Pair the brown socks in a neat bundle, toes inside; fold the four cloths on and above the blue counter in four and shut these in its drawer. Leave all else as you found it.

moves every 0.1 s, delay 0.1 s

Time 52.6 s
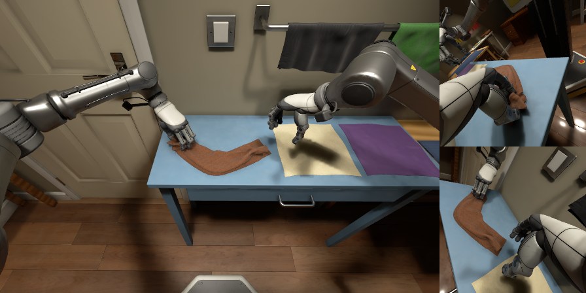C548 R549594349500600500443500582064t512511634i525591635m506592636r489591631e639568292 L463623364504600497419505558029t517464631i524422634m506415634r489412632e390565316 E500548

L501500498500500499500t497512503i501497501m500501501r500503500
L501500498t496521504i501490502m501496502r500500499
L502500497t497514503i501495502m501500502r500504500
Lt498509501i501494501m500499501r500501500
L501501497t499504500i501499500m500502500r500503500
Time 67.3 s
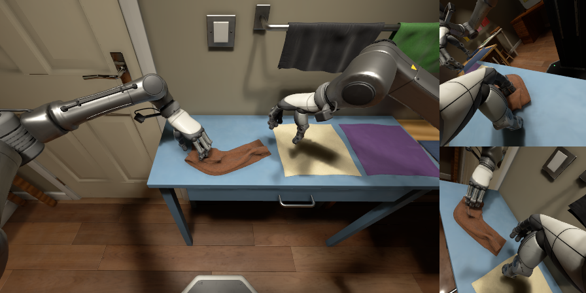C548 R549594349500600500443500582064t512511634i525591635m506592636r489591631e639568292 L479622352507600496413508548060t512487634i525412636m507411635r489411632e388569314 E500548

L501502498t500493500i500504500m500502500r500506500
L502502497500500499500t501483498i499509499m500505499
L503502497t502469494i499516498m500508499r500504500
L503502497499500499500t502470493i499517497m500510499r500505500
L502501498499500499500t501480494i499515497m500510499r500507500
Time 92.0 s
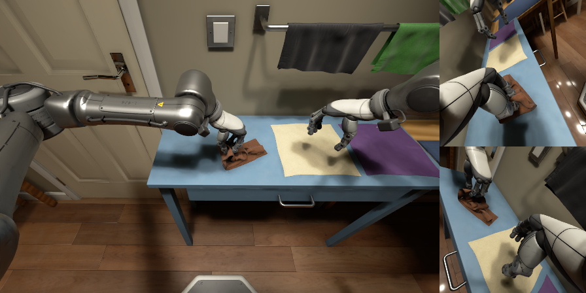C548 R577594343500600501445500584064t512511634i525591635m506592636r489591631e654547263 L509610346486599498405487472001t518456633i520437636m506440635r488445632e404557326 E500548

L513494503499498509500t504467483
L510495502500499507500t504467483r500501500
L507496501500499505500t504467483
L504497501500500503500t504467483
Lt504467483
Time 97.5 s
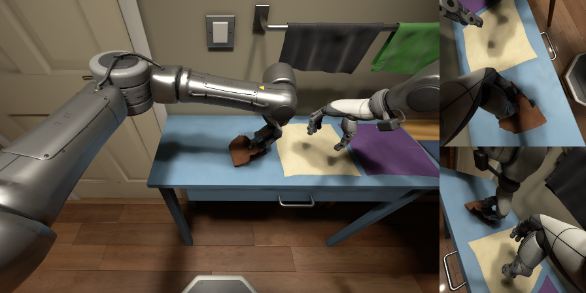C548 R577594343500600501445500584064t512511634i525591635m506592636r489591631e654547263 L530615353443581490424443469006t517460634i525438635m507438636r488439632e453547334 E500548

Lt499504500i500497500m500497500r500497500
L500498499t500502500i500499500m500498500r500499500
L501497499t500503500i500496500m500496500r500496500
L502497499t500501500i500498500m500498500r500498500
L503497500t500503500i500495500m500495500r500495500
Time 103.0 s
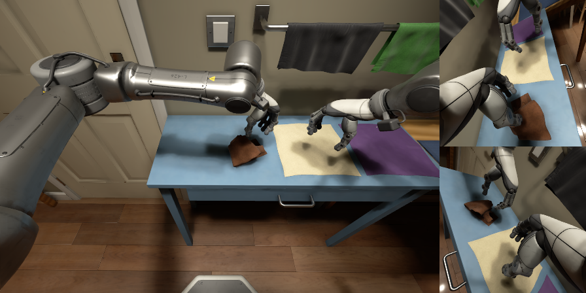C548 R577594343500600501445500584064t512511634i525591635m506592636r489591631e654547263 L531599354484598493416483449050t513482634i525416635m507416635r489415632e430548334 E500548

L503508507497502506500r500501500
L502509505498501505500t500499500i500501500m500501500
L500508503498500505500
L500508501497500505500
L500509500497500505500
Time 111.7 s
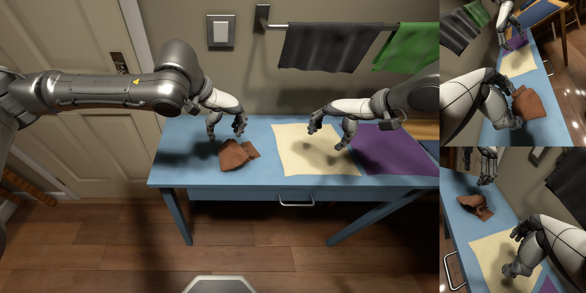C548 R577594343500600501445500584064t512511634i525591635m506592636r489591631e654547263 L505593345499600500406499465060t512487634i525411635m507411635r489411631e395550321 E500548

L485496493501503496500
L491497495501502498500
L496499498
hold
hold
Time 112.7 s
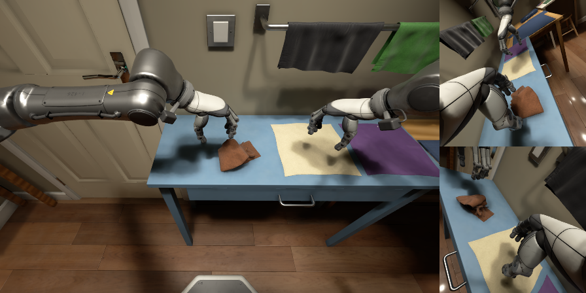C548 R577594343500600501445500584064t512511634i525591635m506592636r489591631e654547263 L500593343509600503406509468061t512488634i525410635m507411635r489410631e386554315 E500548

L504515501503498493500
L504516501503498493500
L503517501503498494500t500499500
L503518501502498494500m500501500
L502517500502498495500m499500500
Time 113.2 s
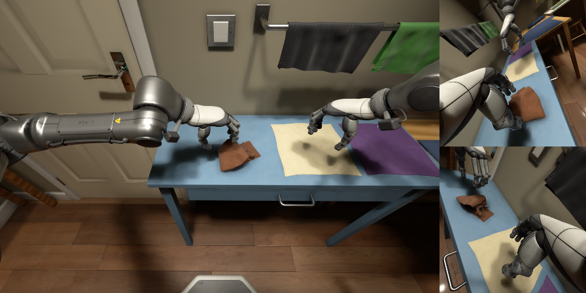C548 R578594343500600501445500584064t512511634i525591635m506592636r489591631e654547263 L503602344520598508409522465061t512488634i525411635m507411635r489411631e384568311 E500548

L501516500502499496500m500501500
L501515500501499497500
L500515499
L500515499
L500515499
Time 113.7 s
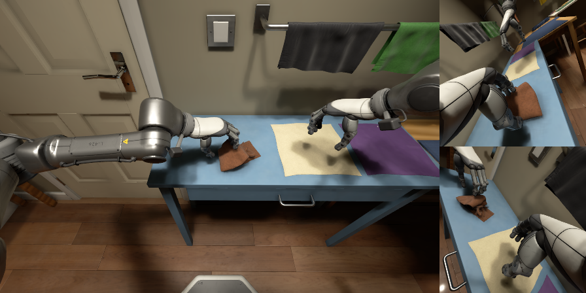C548 R578594343500600501445500584064t512511634i525591635m506592636r489591631e654547263 L504610345526596511411528464060t512487634i525411635m507412635r489411631e384579307 E500548

L499515499
L499514499
L499513499
L499511499
L499508499t500498500i500502500m500502500r500502500
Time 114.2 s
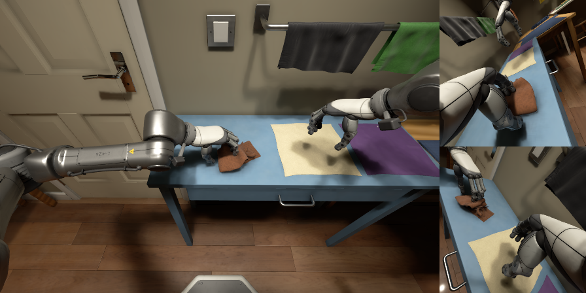C548 R578594343500600501445500584064t512511634i525591635m506592636r489591631e654547263 L504618345526596511411528464060t512487634i525411635m507412635r489411631e385585305 E500548

L500504499501500499500t500497500m500501500r500505500
L501502500501500498500t501489499i499506499m500503499r500506500
L502502500501500497500t502477497i499513499m499507499r500505500
L502502500501500497500t502474495i499515498m499509499r500504500
L502500500501500496500t502471491i499519496m500512498r500506500
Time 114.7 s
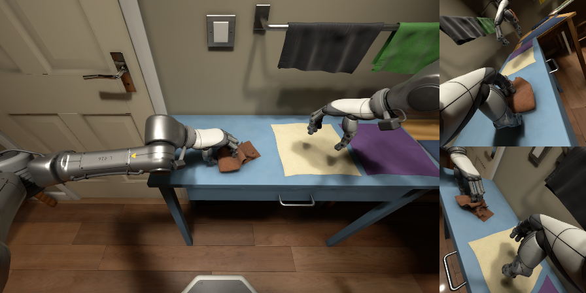C548 R578594343500600501445500584064t512511634i525591635m506592636r489591631e654547263 L505621345528595512412531464043t514476633i524417635m507415634r489416631e385588304 E500548

L502500500501500496500t501482494i499514497m500511498r500508500
L501500500502500496500t499495499i500507499m500508499r500509500
L501500500502500496500t497503503i500503501m500504501r500507500
L501500500502500496500t497507503i500501501m500501501r500503500
L501500500501500497500t497511504i500497501m500499501r500500499
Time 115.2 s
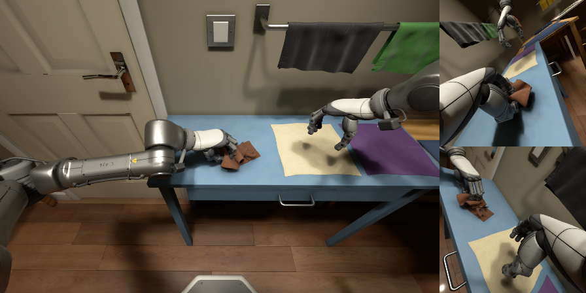C548 R578594343500600501445500584064t512511634i525591635m506592636r489591631e654547263 L507621346535593514414538465010t518456629i524432633m506428633r489427632e385592301 E500548

L501500500501500498500t497513504i501495502m500498502r500498500
L502499500t498508503i501497502r500501500
L502498500t500501501i501498501m500499501r500503500
L502498500t501491498i500504499m500502499r500506500
L502498500t502482495i499509497m500505498r500505500
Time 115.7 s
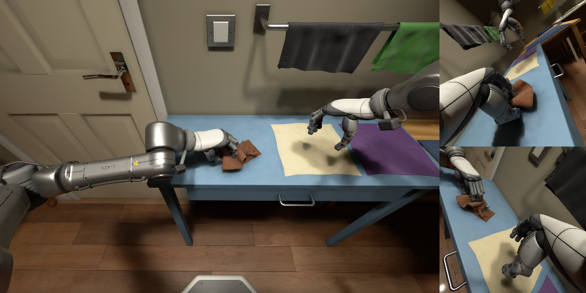C548 R578594343500600501445500584064t512511634i525591635m506592636r489591631e654547263 L508620346538591516415541466025t515469634i525428636m506427635r489428631e385594300 E500548

L502498500t502476492i498513496m500507498
L502498500t503472487i498516494m500509497
L502499500t502475488i498515494m500508497r500502500
L502499500t502476488i498516494m500508497
L502498500t502476488i498517494m500508497r500502500
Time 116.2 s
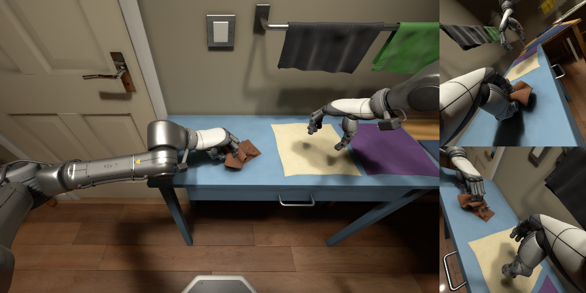C548 R578594343500600501445500584064t512511634i525591635m506592636r489591631e654547263 L509620347538591516415541466005t518454631i524434634m507432634r489433631e386594301 E500548

L501498500t502475487m499509497r500502500
Lt502475487i499518493r500502500
L500499500t502475487m499509497r500502500
Lt503474487i498518493m500510497
Lt503474487i497518493
Lt503474486i498519493r500502500
Lt503473486m500510496
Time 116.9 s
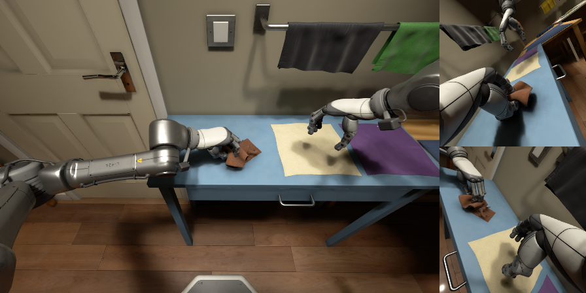C548 R578594343500600501445500584064t512511634i525591635m506592636r489591631e654547263 L510619347538591516415541466004t518454631i524434634m506433634r489436632e387594302 E500548

Lt503473486
Lt503473486i496519492m499511496
Lt503472486m499511496r500502500
Lt503472486
Lt503472486
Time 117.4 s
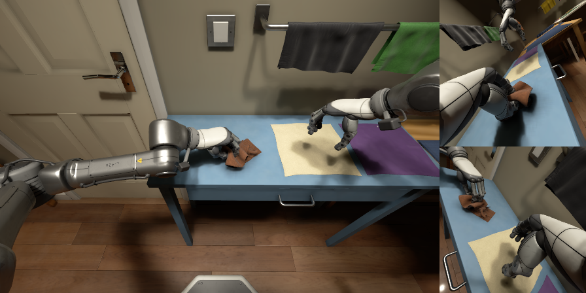C548 R578594343500600501445500584064t512511634i525591635m506592636r489591631e654547263 L510619347538591516415541466004t518454632i523435635m506434635r489438632e387594302 E500548

Lt503472485i499520492
Lt503472485
Lt503472485
Lt503472485
L500498499499500501500t503472485r500501499
L501496500498500504500t503472485
L503494501497500506500t503472485
L504493501496500509500t503472485
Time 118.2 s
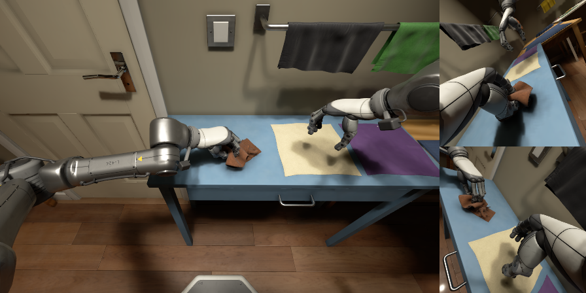C548 R578594343500600501445500584064t512511634i525591635m506592636r489591631e654547263 L510619348535592515414538465004t518454632i525435635m506434635r489438631e388592304 E500548

L505491501496500511500t503471485i497520492
L506490502496500511500t503471485m500511496
L507490503496500511500t503471485e518468525
L507492502496500512500t503471485i498521492r500501500e519470523
L507493502496500511500t503470485e520474520
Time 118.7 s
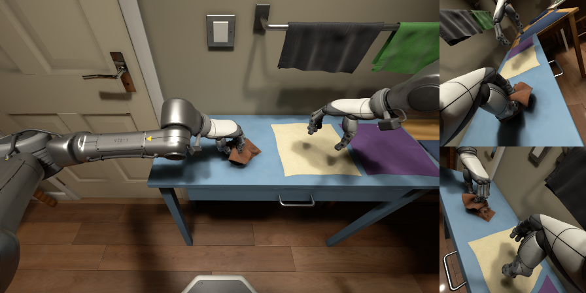C548 R578594343500600501445500584064t512511634i525591635m506592636r489591631e654547263 L513615349518598507409519463004t518454632i524435635m506434635r489439631e395579315 E500548

L507494502497500510500t503470484m500511495
L507494503497500510500t504469484m500512495r500502500
L507495503498500510500t504469484i497521491
L508496502498500509500t504469484m499512495
L508496502498499509500t504469483i498521491
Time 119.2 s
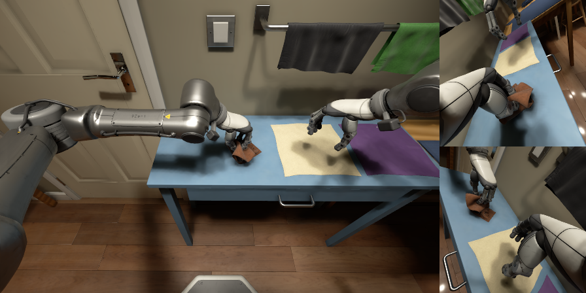C548 R577594343500600501445500584064t512511634i525591635m506592636r489591631e654547263 L516613350499600501407499462003t518455633i524436635m507435635r489440632e406567325 E500548

L508496503498499509500t504469483
L509497503498500509500t504469483
L509498503498500509500t504469483
L508498503499500509500t504469483
L508498503499500509500t504469483
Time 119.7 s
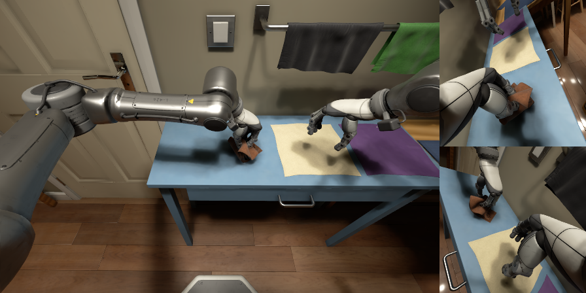C548 R577594343500600501445500584064t512511634i525591635m506592636r489591631e654547263 L520612352482598497409482462003t518455633i524436635m507435635r489441632e418559330 E500548

L509499503498500509500t504469483
L509500503498499509500t504469483
L510500503498499510500t504469483
L510501504498500509500t504468483
L509501504498500509500t504468483
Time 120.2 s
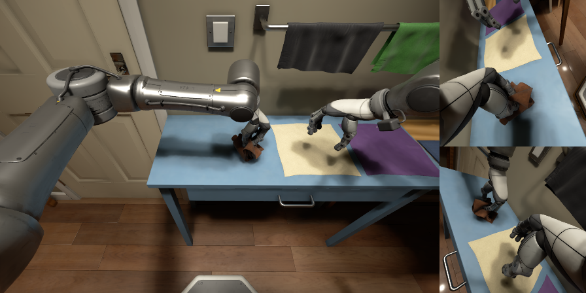C548 R577594343500600501445500584064t512511634i525591635m506592636r489591631e654547263 L524612354465593493414465462003t518455633i524436635m507436635r489441632e433553334 E500548

L507501502498500507500t504468483
L506500501498500506500t504468483i498521491r500501500
L503500501499500504500t504468483
L501499500t504468483
Lt504468483
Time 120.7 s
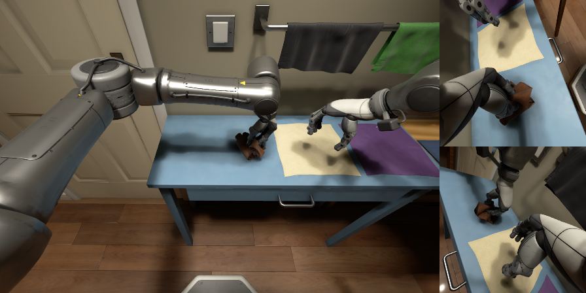C548 R577594343500600501445500584064t512511634i525591635m506592636r489591631e654547263 L528613356454588489419453464003t518455633i524436635m507436635r489441632e444551335 E500548

L499499499t504468483
Lt504468483
Lt504468483
Lt504468483
Lt504468483
Lt504468483
L500499499t504468483
L502499500500501501500t504468483
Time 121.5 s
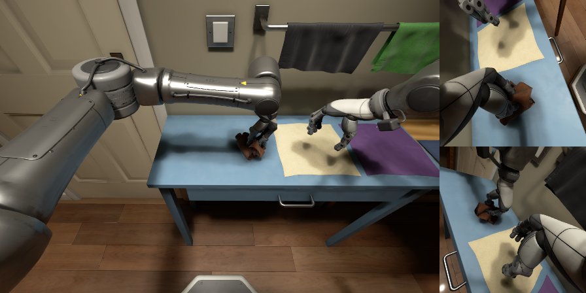C548 R577594343500600501445500584064t512511634i525591635m506592636r489591631e654547263 L528613356454588489419453464003t518455633i524436635m507436635r489441632e444551335 E500548

L504500501500501502500t504468483
L506500501500501503500t504468483
L508500501500501503500t504468483
L509500502500501503500t504468483
L509501502500502504500t504468483
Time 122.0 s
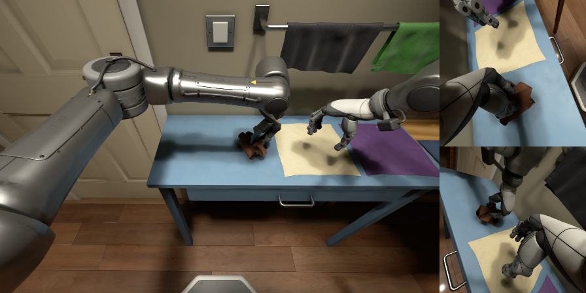C548 R577594343500600501445500584064t512511634i525591635m506592636r489591631e654547263 L531613357450586489421449466003t518455633i524436635m507436635r489441632e449550334 E500548

L508501502500502504500t504468483
L507501501500501503500t504468483
L507501501500501502500t504468483
L507502501500501502500t504468483
L507503501500502502500t504468483
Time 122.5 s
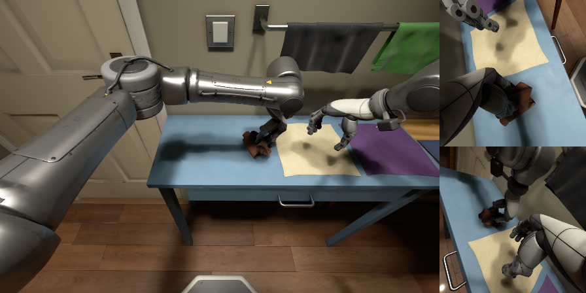C548 R577594343500600501445500584064t512511634i525591635m506592636r489591631e654547263 L536614358445583490423445468003t518455633i524436635m507436635r489441632e458550333 E500548

L506503501500502502500t504468483
L505503501500501502500t504468483
L505503500t504468483
L504503500500501501500t504468483
L502502500t504468483
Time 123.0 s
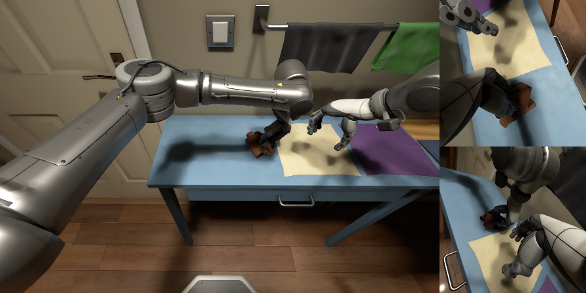C548 R577594343500600501445500584064t512511634i525591635m506592636r489591631e654547263 L539616359442581491425442469003t518455633i524437635m506436635r489441632e465550332 E500548

Lt504468483
Lt504468483
Lt504468483
Lt504468483
Lt504468483
Lt504468483
Lt504468483
Lt504468483
Lt503470485i498519492
Lt502477490i499515495m500508497
Lt502480491i499514495m500507497
L499499499t501485494i499511496m500506498r500499500
L499498499t500496498i499505498m500503499r500497500
L500498500t499507501i500497500m500498500r500493500
